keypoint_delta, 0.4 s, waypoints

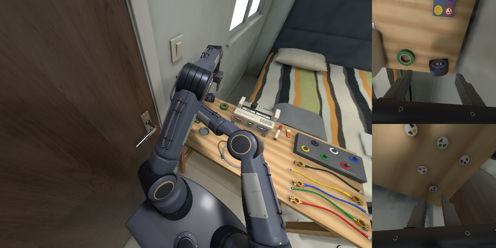R -49 629 448, -34 94 -1, 3 0 -100, 25. L 157 469 660, 13 97 22, -86 0 52, 74. Camera 665, 0 79 62, 100 0 0

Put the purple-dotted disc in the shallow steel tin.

R500520501 L500500500
